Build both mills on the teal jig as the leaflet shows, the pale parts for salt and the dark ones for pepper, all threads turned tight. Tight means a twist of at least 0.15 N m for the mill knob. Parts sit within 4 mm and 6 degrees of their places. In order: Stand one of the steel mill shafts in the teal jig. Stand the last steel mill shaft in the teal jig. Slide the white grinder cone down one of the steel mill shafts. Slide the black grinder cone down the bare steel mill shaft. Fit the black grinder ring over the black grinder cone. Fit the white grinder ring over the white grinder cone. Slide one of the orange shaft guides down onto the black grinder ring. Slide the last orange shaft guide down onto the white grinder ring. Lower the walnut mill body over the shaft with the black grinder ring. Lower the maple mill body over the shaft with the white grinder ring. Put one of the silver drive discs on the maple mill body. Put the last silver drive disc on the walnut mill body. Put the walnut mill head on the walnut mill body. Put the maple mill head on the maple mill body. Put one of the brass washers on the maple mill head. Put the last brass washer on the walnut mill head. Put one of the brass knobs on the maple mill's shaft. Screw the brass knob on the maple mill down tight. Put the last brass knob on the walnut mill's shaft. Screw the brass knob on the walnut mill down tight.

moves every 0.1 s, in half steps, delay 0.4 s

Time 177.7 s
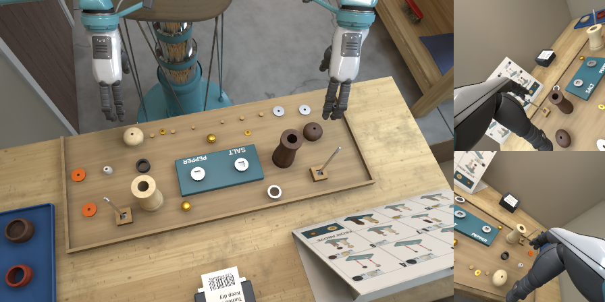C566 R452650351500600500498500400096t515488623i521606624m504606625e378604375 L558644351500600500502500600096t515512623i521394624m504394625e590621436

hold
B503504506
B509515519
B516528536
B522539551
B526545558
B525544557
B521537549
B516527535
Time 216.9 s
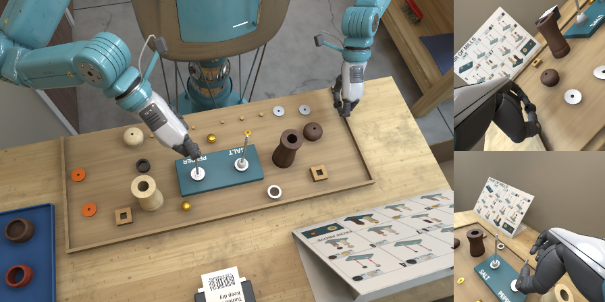C566 R483653324537591518547499412019t517523606i517570608m506544574e391638365 L582689369500600498488502599007t518469606i518438608m506457565e616642457

R405566492502496500500 L422442447500506500500
R411568493 L420446448500506500500
R427562495500498500500 L418450448500506500500
R445552497 L416452447
R470532497 L414456449500504500500
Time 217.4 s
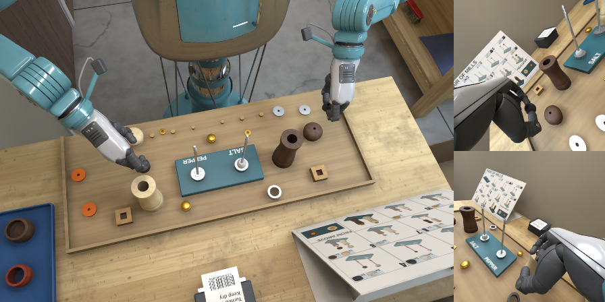C566 R456667323537591521550499413019t517523606i517570608m506544574e372622383 L564671355500600498493502600007t518469606i518438608m506456563e607655429

L411458450500506502500
L409462452500506502500
L409464452500506500500e437464417
L406466453498506500500e456442418
L406468453e465428422
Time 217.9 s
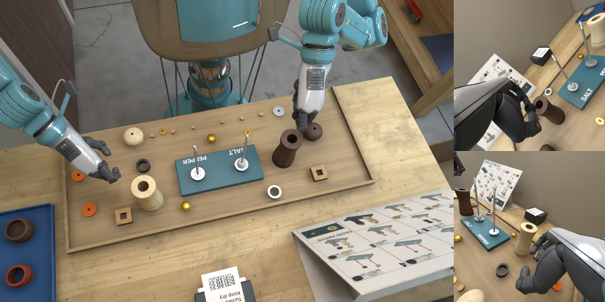C566 R444678322537591521551499414019t517523606i517570608m506544574e369617386 L541659341500600499497501600007t518469606i518438608m506456563e588656399

L404474453500504502500e464422428
L404478454500506502500e460420437
L402486456500506502500e453422446
L404496461500506502500e449426455
L423512471e459448472
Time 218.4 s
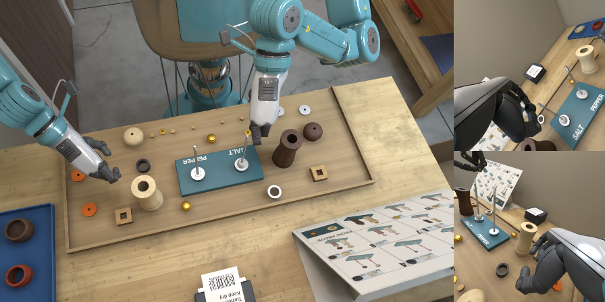C566 R444678322536591521551499414019t517523606i517570608m506544574e369617386 L516650328501600498502502600007t518469606i518438608m506456563e574640377

L448524484499504504500e475472486
L475520494e491490496
hold
L498502500
hold
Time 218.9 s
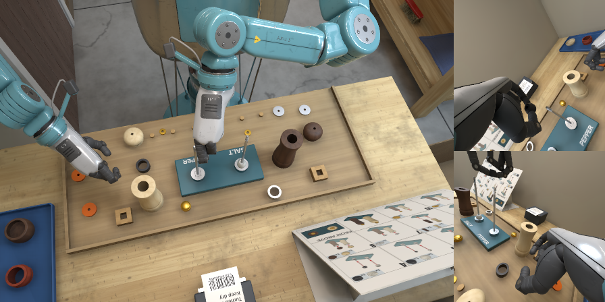C566 R444678322536591521551499414019t517523606i517570608m506544574e369617386 L494651320501600498506502600007t518469606i518438608m506456563e563624367

L500500500
Rt500498504i499504506
Rt501489513i498514514
Rt502477517i498527516
Rt498469512i500529509
Rt499476504
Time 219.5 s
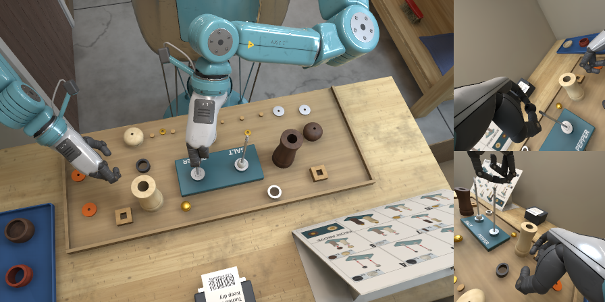C566 R444678322536591521551499414019t517523607i517571608m506544574e369617386 L493652320499600498507502600007t518469606i518438608m506456563e563624367

Rt498488500i501508499
Rt499495499
L500500500500500498500
Rt499503501i500498501
Rt500509501i500494501 L492506506
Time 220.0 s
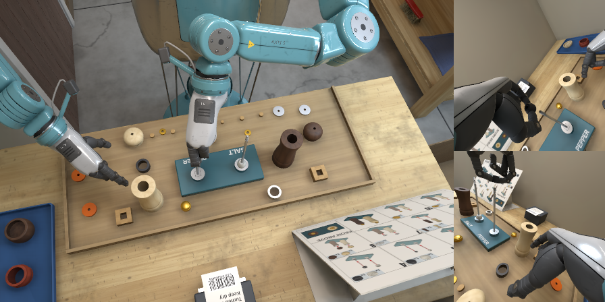C566 R444678322536591521551499414068t516491624i515604624m506544574e369617386 L493652320499600498507502600007t518469606i518438608m506456563e563624367

Rt500511501i500489501 L487512511500500498500e495494497
Rt500512500i500488500 L489512512e497488495
Rt500511500i500488500 L492506506e499486496
Rt500511500i500488500 L495504503e501486496
Rt500513500i500488500 L498502501e501486496
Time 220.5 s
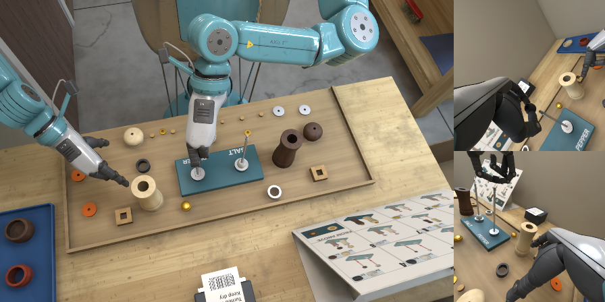C566 R444678322536591521551499414063t516494625i515600625m506544574e369617386 L493653320500600498507502600007t518469606i518438608m506456563e562624367

Rt500504500i500497500 L500504500e503484495
Ri500499500 L500504498e505484495
Rt500502500i500497500 L503504497e505488497
L503504497e502490499
Rt500504500 L500506498e503488497
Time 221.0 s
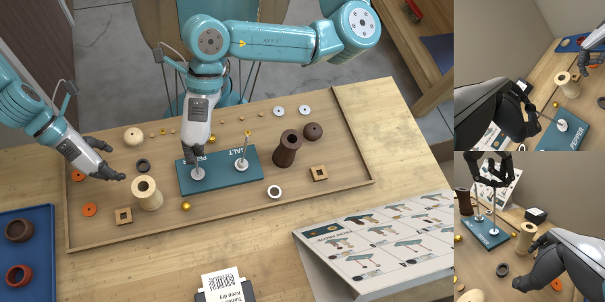C566 R444678322536591521551499414035t516512625i516580625m506544574e369617386 L491655322501600498507502600007t518469606i518438608m506456563e562620366

Rt500501500i500498500 L500506500e503488497
Rt500505499i500494499m500500498
Rt500501500i500499500m500499500
Rt500501500i500502500m500500501
hold
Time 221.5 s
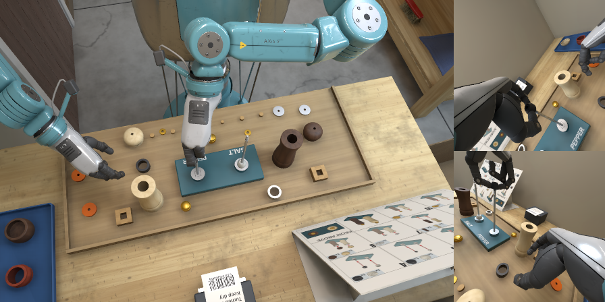C566 R444678322536591521551499414031t515515625i516577625m506544574e369617386 L491656321501600498507502600007t518469606i518438608m506456563e563617365

R501504502 L500502500
R516518510 L500512500e500498500
R532536520500498500500 L500520500e502496499
R540546524 L500516500e502492499
R540550524 L500510500e500490498
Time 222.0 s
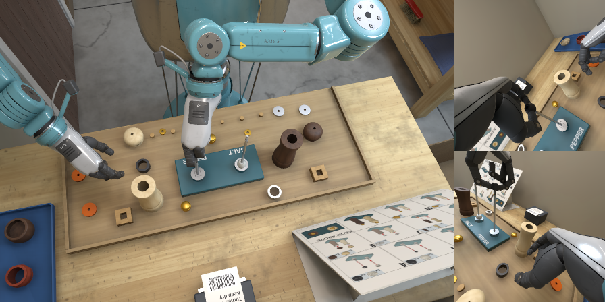C566 R444678322536591521551499414029t515516624i516577625m506544574e369617386 L491656321501600498507501600007t518469606i518438608m506456563e563617365

R532548520 L500506500
R525548516502500500500 L500506500
R512544509 L500504500
R503536503 L500508500
R500520500 L500516500501500504500
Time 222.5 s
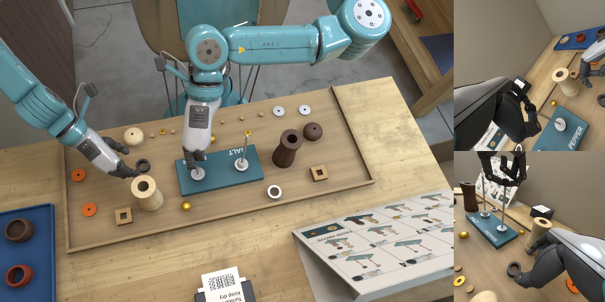C566 R452689327536591521552500414029t515516624i516577625m506544575e373629387 L491660321501600498507501600007t518469606i518438608m506456563e564615365

R500506500 L502526500501500513500
L502528500503500523500
L504530501502500533500
L504532501501500537500
L502532500501500537500
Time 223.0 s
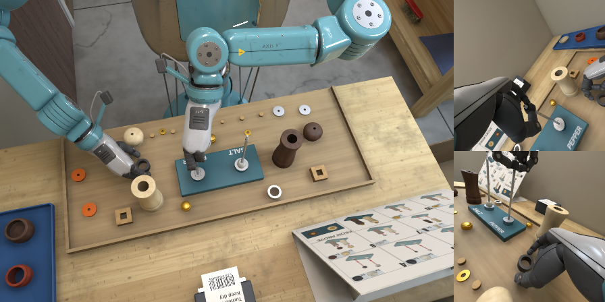C566 R455697329536591522552500414029t515516624i516577625m506544575e376634388 L491663321499600499507501600007t518469606i518438608m506456563e566618366

L502536500503500530500
L502546500501500521500e524534522
L500566500500500510500e507544524
L500584500
L500584500
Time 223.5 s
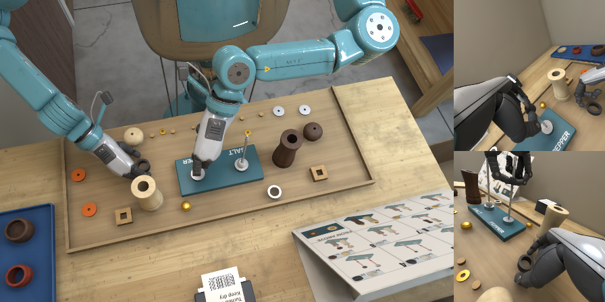C566 R455697329536591522552500414029t515516624i516577625m506544575e376634388 L491671321469595501506501600007t518469606i518438608m506456563e577630372

L500572500500500500500
L500548500
L500528500
L500512500
hold
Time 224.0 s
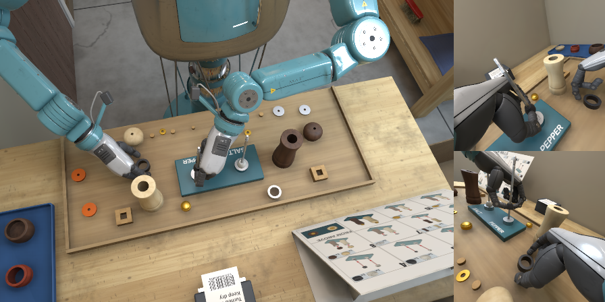C566 R455697329536591522551500414029t515516624i516577625m506544575e376634388 L491689321463593501506501600007t518469606i518438608m506456563e576641378

hold
L500500500
hold
hold
hold
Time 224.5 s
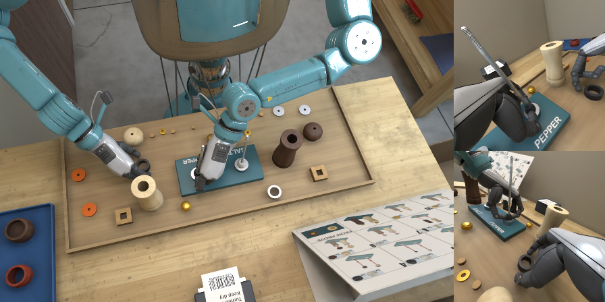C566 R455697329536591522552500414029t515516624i516577625m506544575e376634388 L490694321463593501506501600007t518469606i518438608m506456563e575643379

R498500500500502500500t500505500i500496500 L500502500t499499499i500503498
Lt499500500i500501500
Rt500505500i500496500 Lt500501500i500499500
R500502498t500504500i500496500 L500500500t500502500i500498500
Rt499504500i499496500 L500488500t500503501i500498500
Rt499504500i499496500 L500472500t500504501i500497500
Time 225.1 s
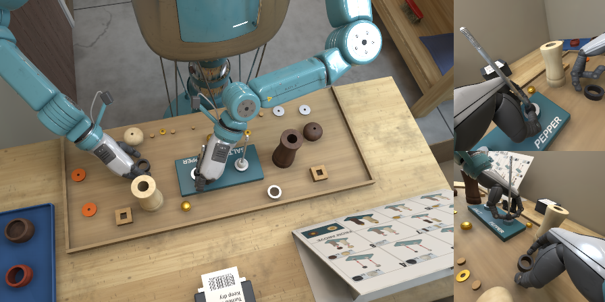C566 R455697329536591522551500414026t516519624i516576625m506544575e375634388 L490694321463593501506501600007t518469606i518438608m506456563e575643379

Rt500504500i500496500 L500446500t499506500i499493500m500501503
Rt500502500i501500500 L500426500i499494500m500501506
Rt501503499i501496499m500500499 L500416500e511458478
Rt501507498i501492498m500500497 L500414500m500500506
R500488500 L500412500m500500506
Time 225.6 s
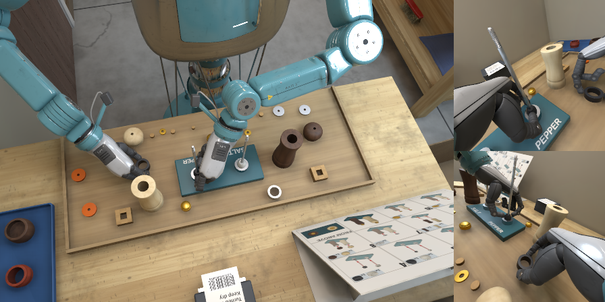C566 R455697328536591522551500414018t515524625i515571625m506544574e376635388 L490690321463593501506501600013t518473607i518434608m506456563e576641378

R500472500t500507499m500500497 L500412500
R500452500m500500497 L500412500e503454480
R500436500m500500497 L500416500e503452480
R502432500m500500497 L502430499500502500500m500500501e503460486
R507434498 L509450496500504500500e510472494
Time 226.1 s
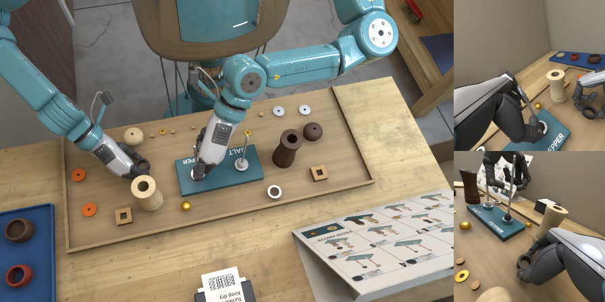C566 R455696328536591522551500414017t515525624i516570625m506544572e375633388 L491668321463593501506501600019t517477606i517429608m506457572e578630373

R523436491t501507498m500500497 L531474489501512502500
R543434485 L558494481501520502500
R558430481m500500497 L583512472501526502500
R565428478 L596524469501532502500
R567428477m500501497 L598532468501534502500
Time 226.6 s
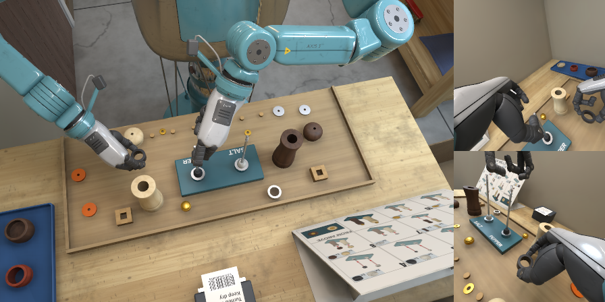C566 R456679328536591521551500414017t515525624i516570625m506544568e372625385 L492650321463593502509501600019t517477606i517429608m506457574e581621370

R570430475 L598538468500534502500
R572432476 L594544469500534502500
R570436475 L589554472502534500500
R560450479499500498500 L583562472502534500500
R547464484 L576570475502534500500
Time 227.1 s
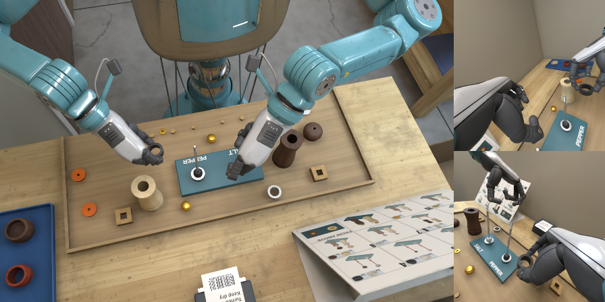C566 R471661323536591522551500414017t515526624i516570625m506545563e385635371 L515654314463592514535500594019t517477606i517429608m506457574e596622379

R525482491 L562578480500534500500
R507494496 L549586483500534500500
L531582489500528500500
L518568494500522500500
L509542498500514498500
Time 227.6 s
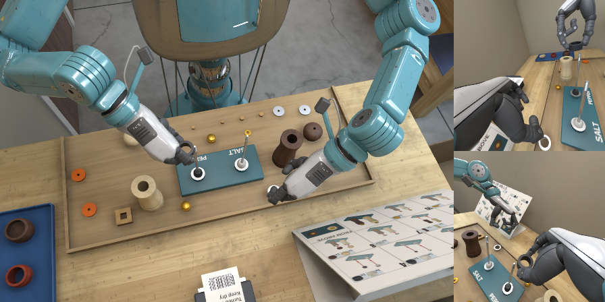C566 R487647317537591521551500414017t515526624i516570625m506545563e399637358 L537670307467591526561500579019t517477606i517429608m506457574e593628379

hold
hold
hold
hold
hold
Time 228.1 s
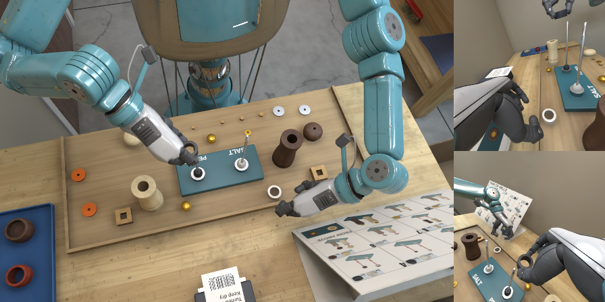C566 R487647317537590521551500414017t515526624i516570625m506545563e399637358 L543687305472590533576500565019t517477606i517429608m506457574e577628372

Lt500500501i500499501
Lt500504508i498493509
Lt502516516i498480516
Lt499528516i498474514
Lt499529509i500475506
Lt498519501
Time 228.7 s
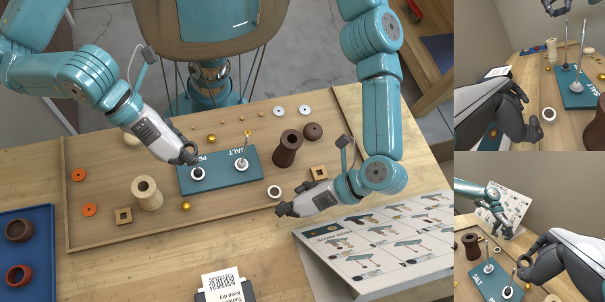C566 R487647317537590521551499414017t515526624i516570625m506545563e399637358 L543687305473591533576499565021t517478609i517427611m506457574e578628372

Lt498508499i501494499
Lt498504499
hold
Lt500496501i500501500
R506504510 Lt500489501i500507501
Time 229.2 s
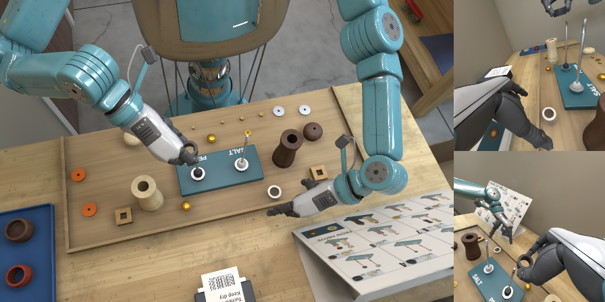C566 R487647317537590521551499414017t515526624i516570625m506545563e399637358 L543687305473591533576499565070t516511623i515395624m506457574e578628372

R511512523 Li500511501
R510522525 Lt500488500i500515501
R506530516 Lt500488500i500514500
R504544507 Lt500487500i500513500
R501560502 Lt500486500i500512500
R500576500 Lt500497500i500502500
R498588500 Lt500495500i500505500m500500498
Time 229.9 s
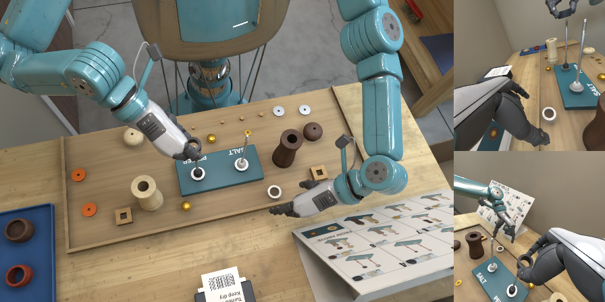C566 R489651321537590521551499414017t515526624i516570625m506545563e399640360 L543687305473591533576499565050t515498624i515409625m506457574e578628372

R500594500 Lt500499500m500499500
R500592500 Lt500497500i500505500
R500576500 Lt500496500m500500501
R500554500 Lt500497500i500503500
R500536502 Lt500501500i499500500
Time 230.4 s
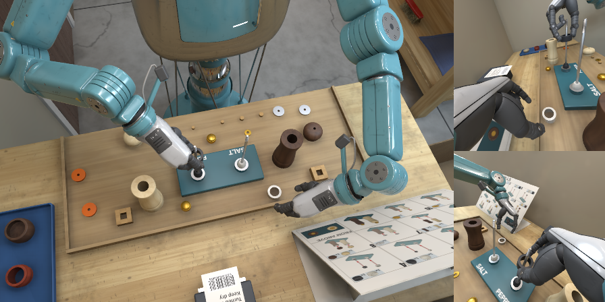C566 R489670321537590521551500414017t515526624i516570625m506545563e398647368 L543687305473591533576499565031t515486624i515421625m506457574e578628372

R500526500500500502500 Lt500499500i500501500
R500524500 Li500499500
R500522500
R500516500
hold
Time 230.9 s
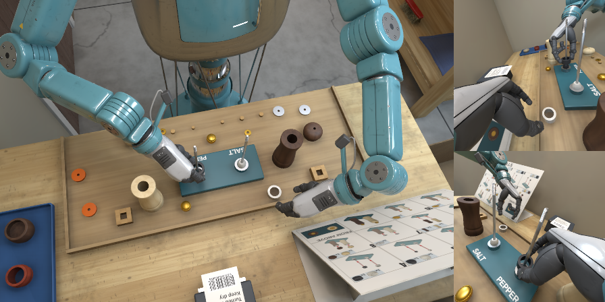C566 R489686322537590521551500414017t515526624i516570625m506545563e398651372 L543687305473591533576499565027t515483624i515426625m506456574e578628372

R500502500
hold
Rt501506499i500494499 Lt500501500i500499500
Rt500503500i500497500 L495500503495506497500
R500500500t499500500i500501500 L490496508486514490500
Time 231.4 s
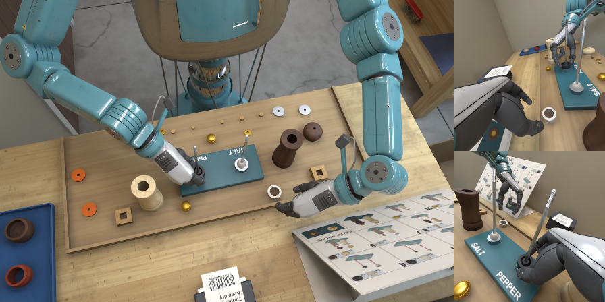C566 R489690321536591521551500414017t516526624i516570625m506545563e399652373 L543687305473591533576499565026t515482624i515425625m506456574e578628372

Rt500499500 L487494513480520487500
R500500500t500498500i501502500 L486494517480522487500
R493492496t500498500i500502500 L484496517480522487500
R484482490t500496500i500504500 L484496515480522489500e524498510
R475470484t500494500i500505500m500499505 L484498515480522489500
R468462480t500494500i500504500m500498507 L486498515480522491500
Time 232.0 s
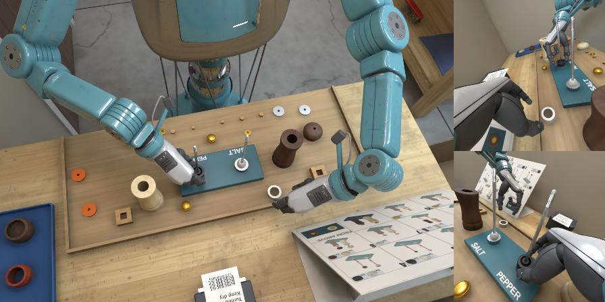C566 R489690321536591521551500414019t516524624i515571625m506545563e399652373 L542686307483595525583500556027t515482624i515424625m506456574e584630375

R469450484500502500500m500499508 L489502514480522491500
R474438490500504500500m500500506 L489508512479520493500
R460432486500508500500m500500505 L492508508485514494500
R437432481500510500500
R413444475500510500500 L500500500498502500500
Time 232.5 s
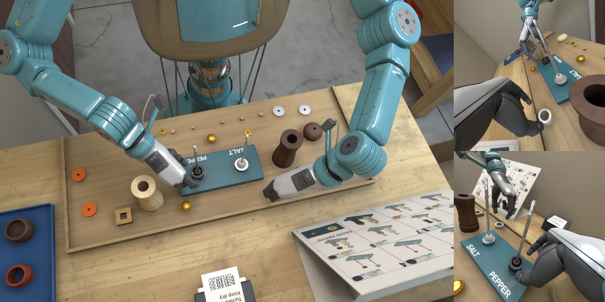C566 R483683318536591521551500414027t516518624i516577625m506543568e394646371 L538685310496600509592500538027t515482624i515424625m506456574e590630378

R400462472500510500500
R394480471500510500500
R394494469500510500500
R394508469500510502500
R394522469498512501500
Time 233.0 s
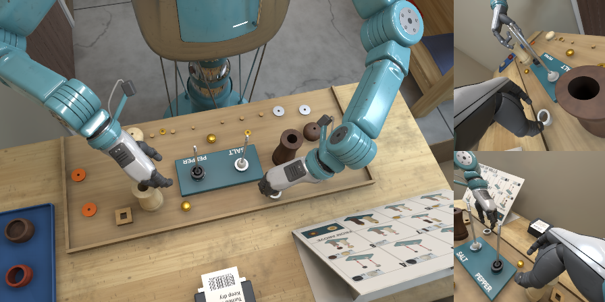C566 R467666313538591518544499410028t516517624i516577625m506543574e382633374 L537687311500600500595500530027t515482624i515424625m506456574e591631380

R396534469498512501500
R402546470500510500500
R413564475500510500500
R427580480500512502500e504522507
R448582486500510502500e509532504
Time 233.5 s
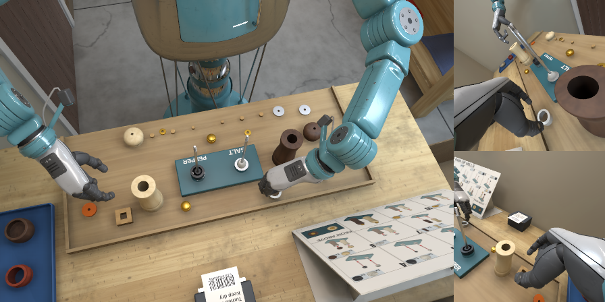C566 R439668305539591513534499406028t516517624i516577625m506543574e372620382 L537687311500600500595500530027t515482624i515424625m506456574e591631380

R471574491500508502500
R488550497
R498520500
hold
R500500500
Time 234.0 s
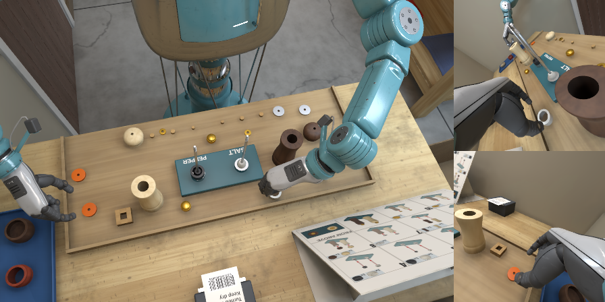C566 R420686299540591509526499403028t516517624i516577625m506543574e373626384 L537687311500600500595500530027t515482624i515424625m506456574e591632380

hold
hold
L500518500
L498542500
L498552500
L500546502
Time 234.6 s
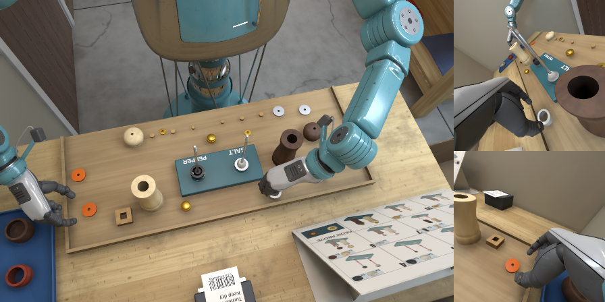C566 R419690299540591509525499403028t516517624i516577625m506543574e374628384 L537687311500600500595500530027t515482624i515424625m506456574e591632380

L500528500
hold
L500502500
hold
Lt500499500i500501500
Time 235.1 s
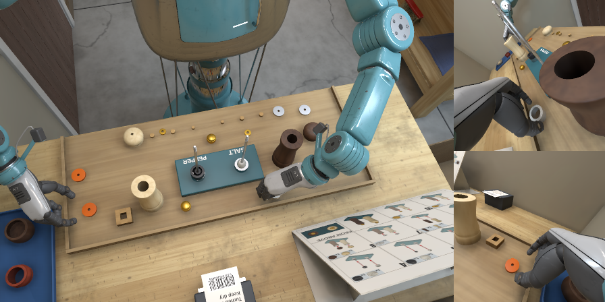C566 R419690299540591509524499403028t516517624i516577625m506543574e374628384 L537697311500600500595500530027t515482624i515424625m506456574e588636380

Lt500495500i500505500
L500500500500502500500
Lt500495500i500505500
L500500500500498500500t500496500i500505500
Lt500496500i500505500
Lt500499500i500501500
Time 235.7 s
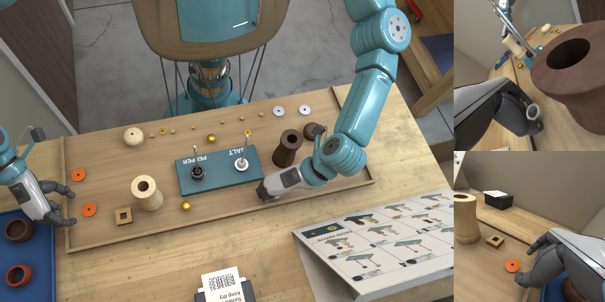C566 R419690299540591509525499403028t516517624i516577625m506543574e374628384 L537698311500600500596500529022t515479624i515428625m506457574e587636380

L500500500t500497499i500504499m500500499
Lt500492498i501507498m500500497
Li501508498
Lt501492498m500500497
L500490500m500500497
L502476500m500500497
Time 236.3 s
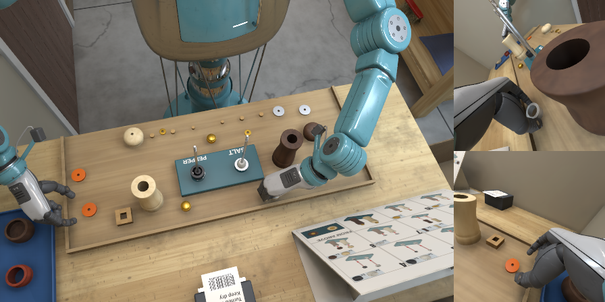C566 R419690299540591509525499403028t516517624i516577625m506543574e374628384 L537697311500600500595500530018t515476624i515431625m506457574e588636380

L514472511m500500497
L531480526
L545498537502500500500m500500497e550496532
L548516540
L534524529t500493499m500500497
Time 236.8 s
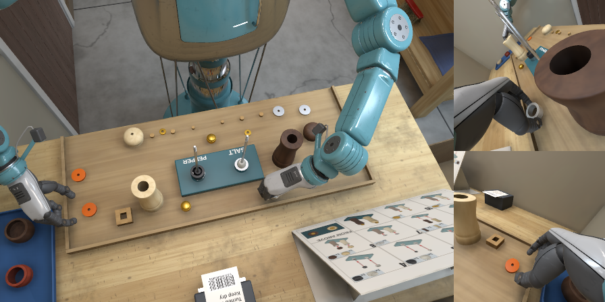C566 R419690299540591509525499403028t516517624i516577625m506543574e374628384 L537694312500600499595500530016t516475624i515432625m507456569e590635381

L515524514
R500500500 L503514503
L500506500t500492499m500499498
hold
hold
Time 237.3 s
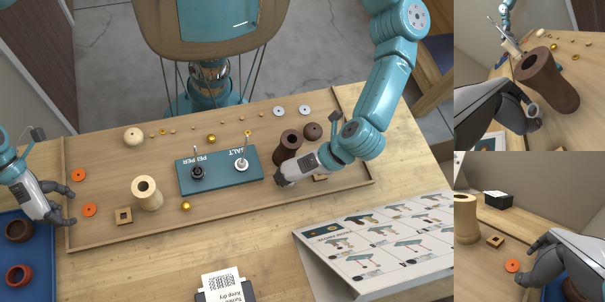C566 R419690299540591509525499403028t516517624i516577625m506543574e374628384 L547696320500600500595500530017t515476624i515432625m507456565e599636388

L500500500500498500500t501493499
Lt500497499i500503499
L500500500t500501500i500499500
L500498500500502500500t500501500i500499500
Lt500502500i500498500
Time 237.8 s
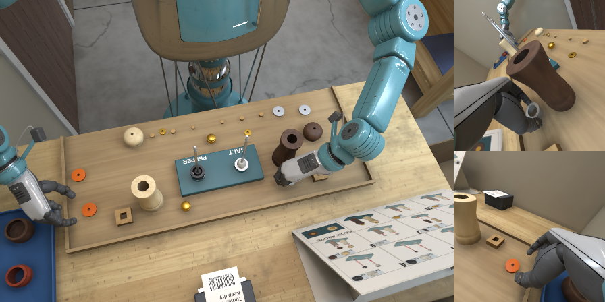C566 R419690299540591509525499403028t516517624i516577625m506543574e374628384 L547698320500600500595500530017t515476624i515432625m507455563e599636388

L500496500t500502500i500498500
L500488500t500504500i500496500
L500476498502498500500t500506500i500494500m500501505
L503472495507490504500m500501506
L506474491515480506500m500499507
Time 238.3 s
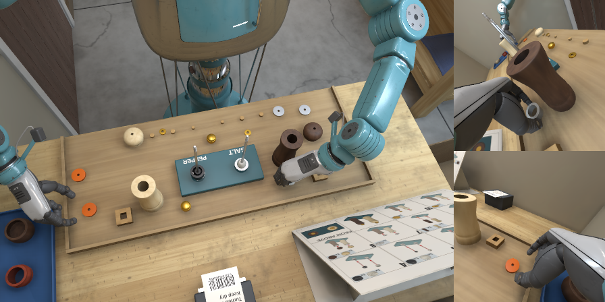C566 R419690299540591509525499403028t516517624i516577625m506543574e374628384 L547697320500600500595500530020t515478624i515429625m507455563e599636388

L511480490520474509500i500498500m500500506
L511482488522472509500m500500505
L514482485522472511500m500501504
L516484483520474513500
L518486484520474513500
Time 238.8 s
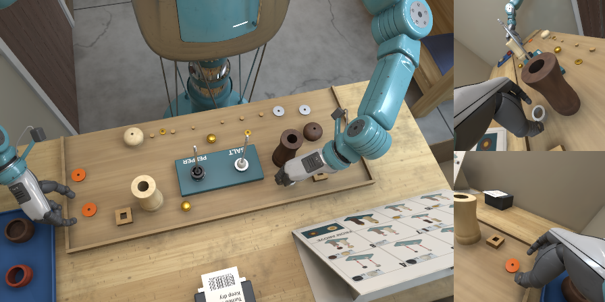C566 R419690299540591509525499403028t516517624i516577625m506543574e374628384 L548691319497600508592500539029t515483624i515423625m507456569e600634387

L518488484519472515500
L518496484517472514500
L517504488517474514500
L510504492510484509500
hold
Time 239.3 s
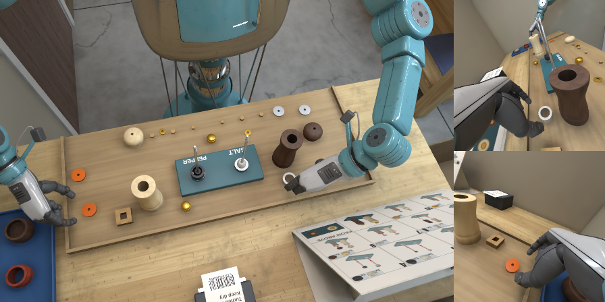C566 R419690299540591509525499403028t516517624i516577625m506543574e374628384 L552687316481595524579500561029t515484624i515422625m507457574e598633385

hold
hold
hold
Rt499496501i499505501
Rt499488501i499514501
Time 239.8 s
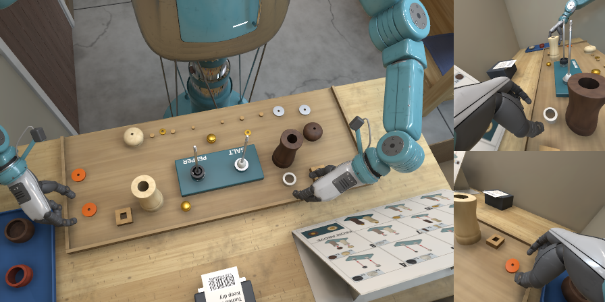C566 R419690299540591509525499403028t516517624i516577625m506543574e374628384 L554687314470591529569500572029t515484624i515422625m507457574e597633385

Rt500480500i500521500
Rt501479499i501520498
Rt501482497i501515497
Rt500489498i500508498
hold
hold
